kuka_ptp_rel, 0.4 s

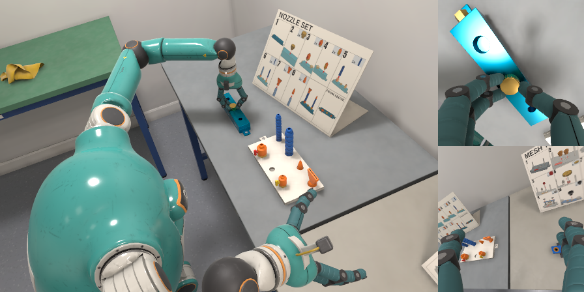R joints 25 79 51 139 -90 89 -26, 387 -319 329, 83 25 -50, 2 -91 -42, 126, tips 0 -75 146, 12 74 147, -12 74 147. L joints 72 87 -52 100 -86 89 -6, 471 394 53, 0 -1 -100, 79 -61 0, 16, tips 0 18 145, 12 -17 146, -12 -14 146. Torso joints 447. Base. Camera 175 -558 885, 15 68 -72, 92 -36 -14

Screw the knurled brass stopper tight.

R: PTP_REL {A1 -0.22, A2 -0.21, A3 -0.35, A4 0.06, A5 -0.27, A6 -0.15, A7 -0.10}
L: PTP_REL {A1 -0.03, A2 -0.14, A3 -0.61, A4 -0.02, A5 -0.26, A6 -0.23, A7 -47.10}
L: GRIP(1.3)
L: SET_thumb({thumb_x 0.0, thumb_y 0.3, thumb_z -0.4})
L: SET_index({index_x 0.0, index_y -0.2, index_z -0.9})
L: SET_middle({middle_x 0.0, middle_y 0.0, middle_z 0.8})
SET_torso({t1 1.1})
